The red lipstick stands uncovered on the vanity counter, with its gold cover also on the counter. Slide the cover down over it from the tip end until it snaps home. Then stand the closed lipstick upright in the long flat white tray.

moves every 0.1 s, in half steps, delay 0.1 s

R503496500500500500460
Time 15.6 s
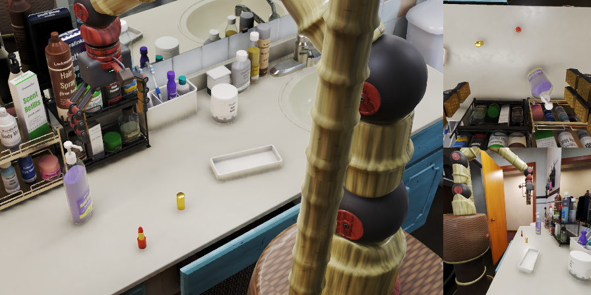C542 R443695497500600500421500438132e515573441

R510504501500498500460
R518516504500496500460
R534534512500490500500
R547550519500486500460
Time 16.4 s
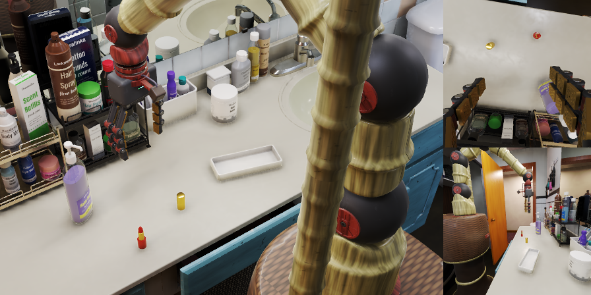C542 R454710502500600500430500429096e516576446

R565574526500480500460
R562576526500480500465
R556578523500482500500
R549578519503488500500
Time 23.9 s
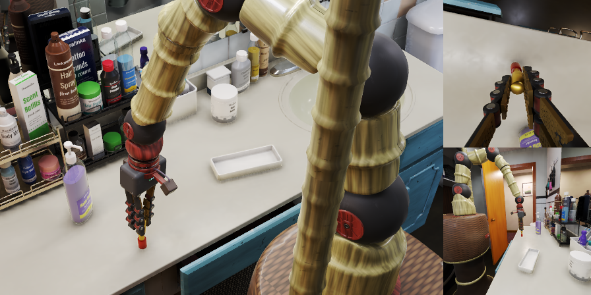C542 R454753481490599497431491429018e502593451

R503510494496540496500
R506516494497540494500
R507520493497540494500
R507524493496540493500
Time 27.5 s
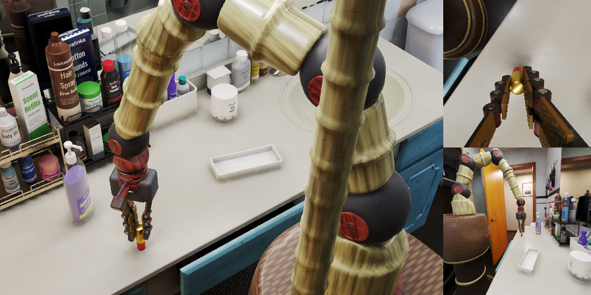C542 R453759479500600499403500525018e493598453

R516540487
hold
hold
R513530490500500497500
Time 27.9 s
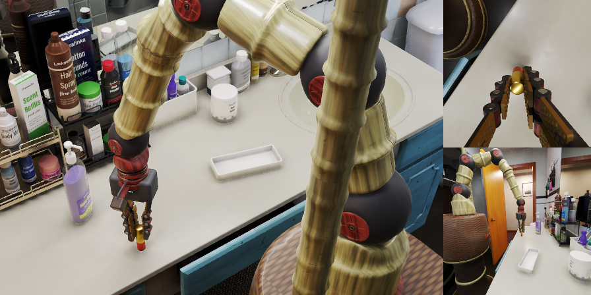C542 R453759479500600499403500525018e493598453

R509518492
R504508496501500499500
R503496497
R501478499
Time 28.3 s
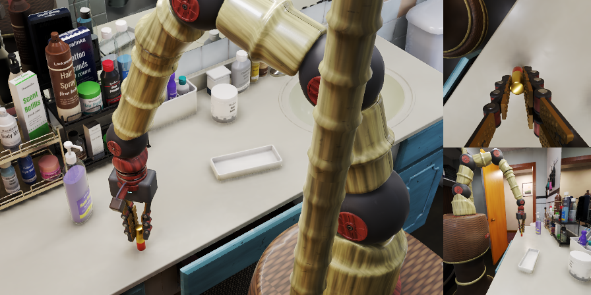C542 R453759479501600500403501525018e493597452

R504456501
R518432516
R537422534
R555436558500506500500
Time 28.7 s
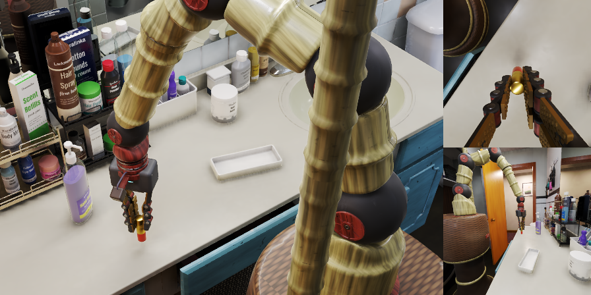C542 R454750481500600500403500525018e497592450

R570460574500510500500
R577482584500514500500
R580492587501514499500
R580498587501514499500
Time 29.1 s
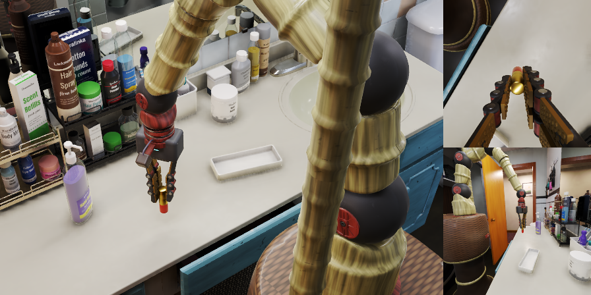C542 R468742496499600499405499532018e509586455

R581498585501514499500
R580498587501516499500
R581500585501516499500
R580500587501514499500
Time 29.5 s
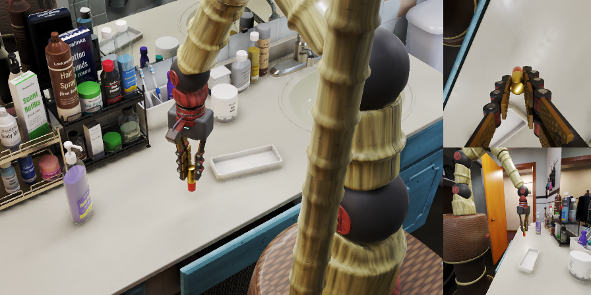C542 R484742513499600499409499542018e517586464

R583500587501514499500
R581500585501516499500
R580500587501516499500
R579502585501512499500
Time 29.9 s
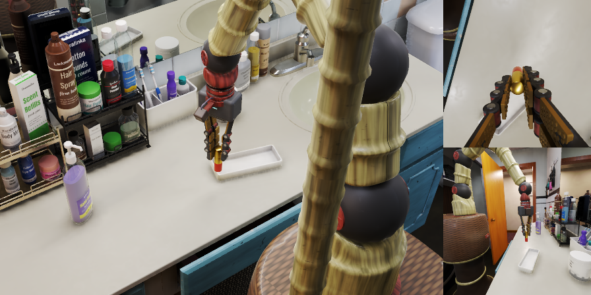C542 R500743531499600499414499551018e525589473

R574508581501508499500
R563516567
R548524551
R528528528
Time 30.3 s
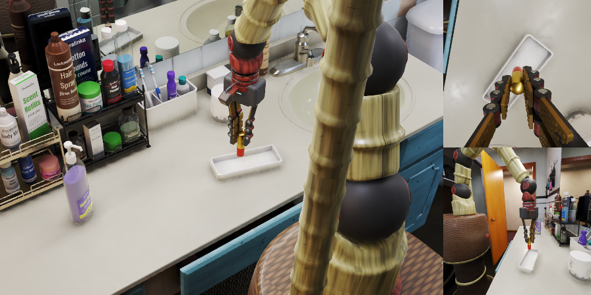C542 R514745546499600499417500555018e533593482

R511526509
R500514497
R499504496501500499500
hold
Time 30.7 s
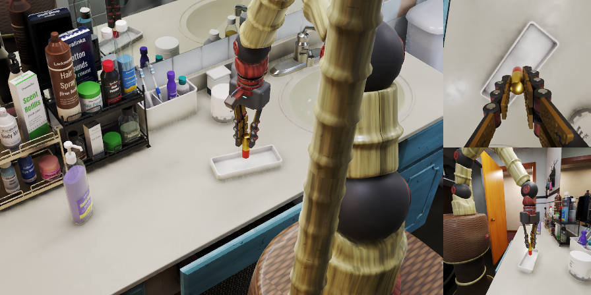C542 R517750549500600500417500555018e534598486

hold
hold
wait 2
R496496496
hold
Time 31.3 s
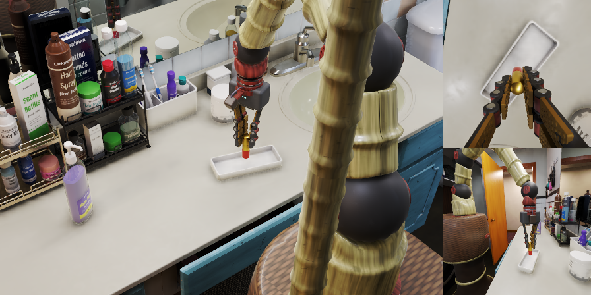C542 R517750549500600500417500555018e534598486

hold
hold
R503506497
R504518496
R503524497
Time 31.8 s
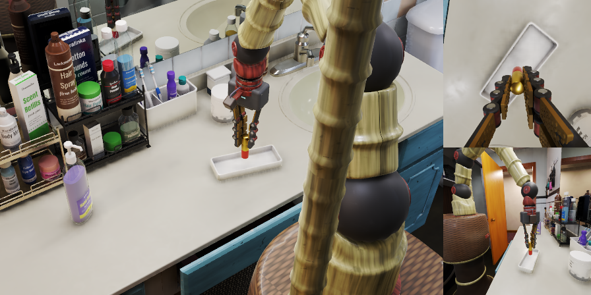C542 R516750548500600500417500555018e534598487

R501522499
R501518499
R500516497
R500512497
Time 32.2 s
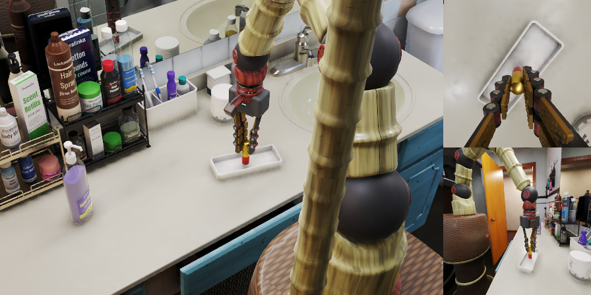C542 R517756548500600500417500555018e533602489

R500508497
hold
hold
R500500497501500499524
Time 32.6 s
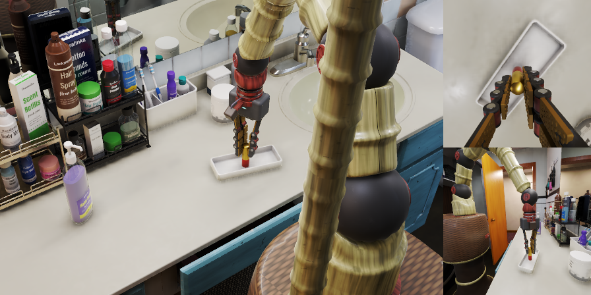C542 R517758548500600500417500555018e533603490

hold
hold
hold
hold
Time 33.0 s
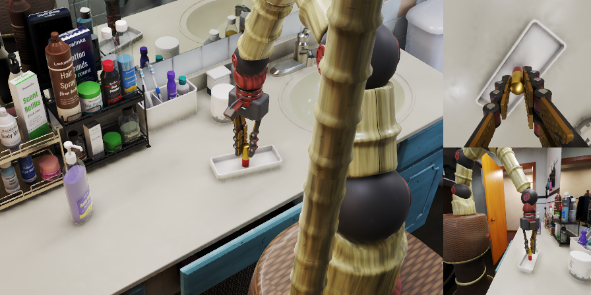C542 R517758548500600500417500555020e533603490

hold
hold
hold
R500490497
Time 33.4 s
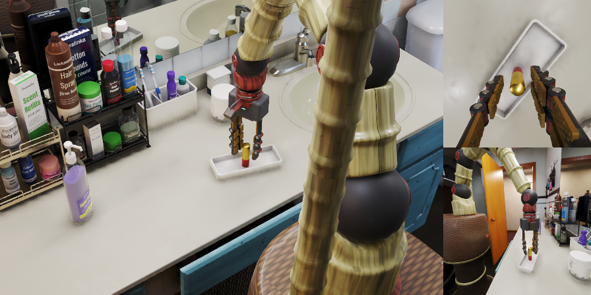C542 R517758548500600500417500555042e533603490

R499480499
R499464499
R499448499
R500436497
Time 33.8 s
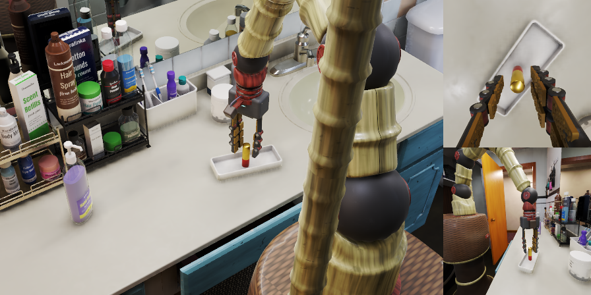C542 R517755548500600500417500555042e533601488

R500426497
R500428497
R500436500
R500452497
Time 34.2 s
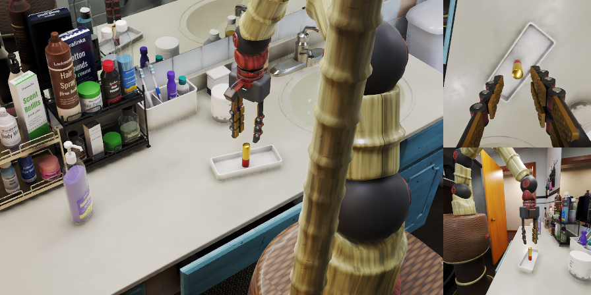C542 R517742548500600501417500555042e535592482

R500466500
R499478499
hold
hold
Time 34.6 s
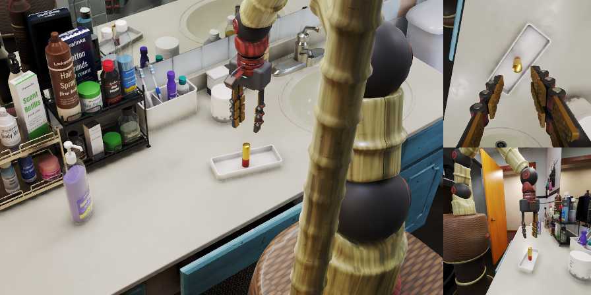C542 R517735548500600500417500555042e536589479

hold
hold
hold
hold
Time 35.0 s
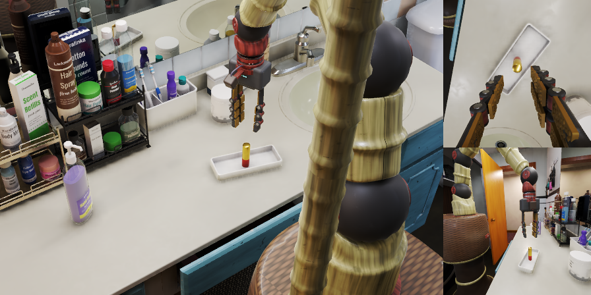C542 R517735548500600500417500555042e536589479

hold
hold
hold
hold
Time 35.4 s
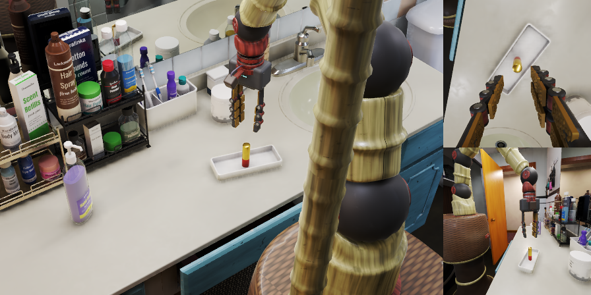C542 R517735548500600500417500555042e536589479

done
